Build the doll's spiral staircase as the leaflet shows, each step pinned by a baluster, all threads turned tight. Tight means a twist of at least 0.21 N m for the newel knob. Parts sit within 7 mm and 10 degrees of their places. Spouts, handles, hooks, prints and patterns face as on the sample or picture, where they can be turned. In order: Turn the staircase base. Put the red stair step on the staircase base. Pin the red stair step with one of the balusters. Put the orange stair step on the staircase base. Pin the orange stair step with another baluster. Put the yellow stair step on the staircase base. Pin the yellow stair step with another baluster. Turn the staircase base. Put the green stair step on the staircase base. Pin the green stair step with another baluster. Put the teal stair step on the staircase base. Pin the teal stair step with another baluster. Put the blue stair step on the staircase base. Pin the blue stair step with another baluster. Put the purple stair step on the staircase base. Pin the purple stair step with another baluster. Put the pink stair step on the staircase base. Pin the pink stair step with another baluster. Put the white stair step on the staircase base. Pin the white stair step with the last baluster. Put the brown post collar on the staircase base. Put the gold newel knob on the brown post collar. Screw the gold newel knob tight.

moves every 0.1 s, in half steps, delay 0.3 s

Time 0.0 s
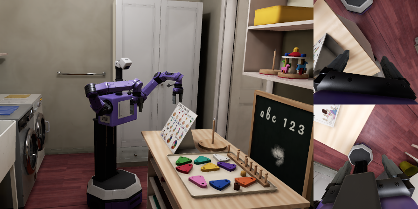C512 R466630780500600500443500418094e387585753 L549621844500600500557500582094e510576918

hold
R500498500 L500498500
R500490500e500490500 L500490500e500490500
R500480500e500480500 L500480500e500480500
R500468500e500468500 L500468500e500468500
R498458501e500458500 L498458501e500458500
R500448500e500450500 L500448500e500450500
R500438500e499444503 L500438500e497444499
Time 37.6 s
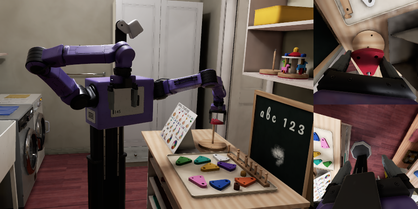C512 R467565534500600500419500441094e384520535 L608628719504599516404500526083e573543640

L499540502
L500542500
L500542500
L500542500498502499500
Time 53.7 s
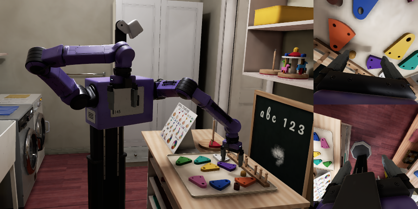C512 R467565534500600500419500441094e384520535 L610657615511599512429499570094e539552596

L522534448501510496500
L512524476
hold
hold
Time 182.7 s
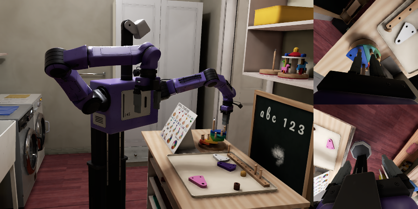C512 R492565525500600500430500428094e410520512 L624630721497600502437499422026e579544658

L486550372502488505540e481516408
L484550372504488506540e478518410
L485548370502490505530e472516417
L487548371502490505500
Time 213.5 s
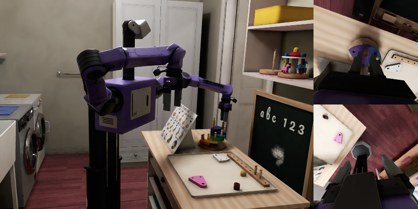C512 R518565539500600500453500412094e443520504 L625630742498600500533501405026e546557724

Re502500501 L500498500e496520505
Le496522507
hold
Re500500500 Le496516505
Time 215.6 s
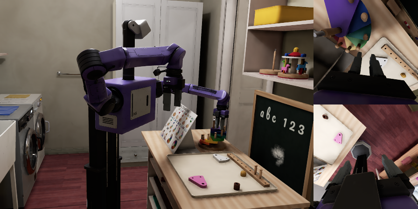C512 R518565539500600500453500412094e443519504 L609636707496600497569501428026e532568734

L429532346495446503540
L429530346493446502540
L431530348493446502528
L431530348493446502500
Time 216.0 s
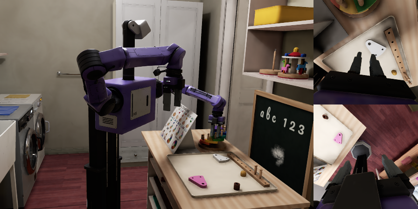C512 R518565539500600500453500412094e443520504 L597641681496600493588500453040e533567733

L432530349493448502500
L432530349493448502500
L432530349493448499500e582510415
L432532349493446499500e583516400
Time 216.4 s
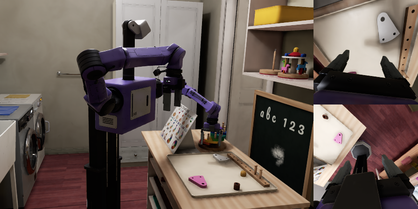C512 R518565539500600500453500412094e443520504 L585647655498599489599500484094e542567728

L432534349493446499500e582518383
L435538352493444499500e577520368
L440542364494448498500e564526362
L449544382494452498500e544536372
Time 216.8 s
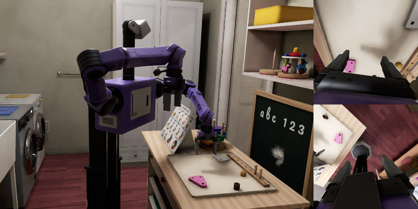C512 R518565539500600500453500412094e443519504 L574652629503599486599500515094e556568714

L463544415496462499500
L478538446496472499500
L491526474497484497500
hold
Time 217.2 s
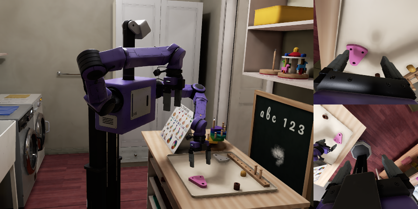C512 R518565539500600500453500412094e443520504 L563659606508598485589500545094e568572691

hold
hold
hold
L500514500
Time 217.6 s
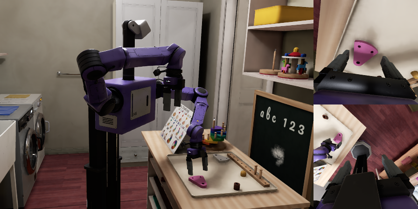C512 R518565539500600500453500412094e443520504 L560664599511598484583500556094e569576683

L499528502
L499540502502498501500
L499544502
L500540500
L500534500
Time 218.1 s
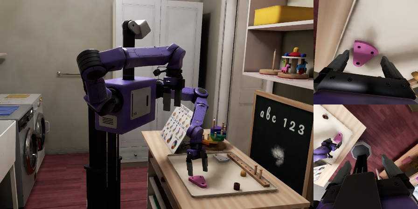C512 R518565539500600500453500412094e443520504 L560666599511598484583500556094e569577682

L500520500
hold
hold
hold
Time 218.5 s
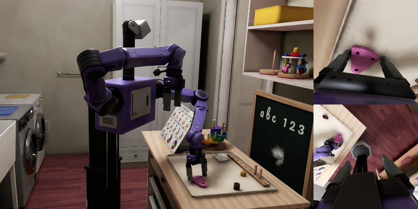C512 R518565539500600500453500412094e443520504 L560673599511598485582500557094e569580680

L500500500500500500460
L500500500500500500460
L500500500500500500460
L500500500500500500490
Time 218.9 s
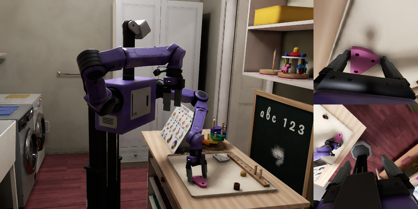C512 R518565539500600500453500412094e443520504 L560674599511598485582500557094e569580680

L500500500500500500490
L500500500500500500490
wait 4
L512494513500502500500
L526486531500504500500e494492540
L548472555500508500500
L565462575500510500500
L582452595500512500500
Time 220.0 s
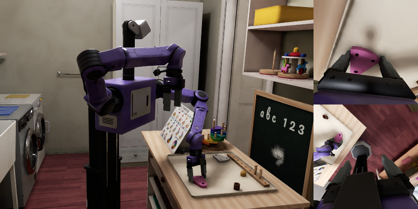C512 R518565539500600500453500412094e443520504 L561674599511598485582500557083e569580680

L590448607500512500500e461462609
L595446611500514500500e453468607
L596444612500514500500e448474597
L599444612500514500500
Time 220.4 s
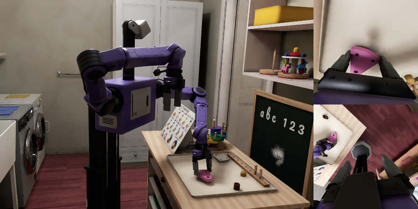C512 R518565539500600500453500412094e443520504 L571668611510598484585500552083e566575694

L598444613502514501500
L594444615503516500500
L587444620503516500500
L580442625501516498500
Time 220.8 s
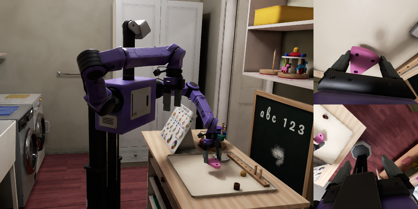C512 R518565539500600500453500412094e443520504 L587659630508598483589500545083e558570712

L573442629500514500500
L561440634500516500500
L553442638503516500500
L540442640503516500500
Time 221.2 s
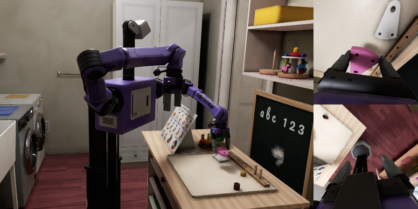C512 R518565539500600500453500412094e443520504 L603649650507598483593500536083e549567722

L532442644503516500500
L521442647501514498500
L511442649501514498500
L501444649502514501500
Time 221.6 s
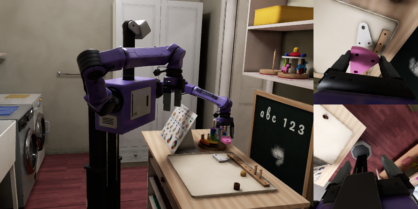C512 R518565539500600500453500412094e443520504 L613639674505598482596500527083e541566728

L497444648502516501500e466498521
L494446648502516501500
L493446649503514500500
L493448652503514500500
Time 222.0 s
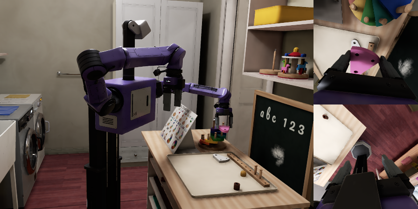C512 R518565539500600500453500412094e443520504 L615629700504598482598499519083e533568734

L493452649503514500500
L493464639503516500500
L495476622503514500500
L495494591503512500500
